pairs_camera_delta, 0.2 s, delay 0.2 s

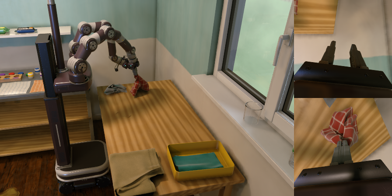R -95 -202 2166, 15 76 63, 35 -64 69, 2. L -127 -276 2375, 71 32 62, -33 -64 70, 40. Base. Camera 1074, 1 -87 -49

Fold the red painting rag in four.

R: position x=+3 y=-2 z=-5 rotation rx=+0.0 ry=+0.3 rz=-0.4 grip=-2 | L: position x=+0 y=+0 z=+0 | base forward=+0 left=+0 turn_left=+0.0
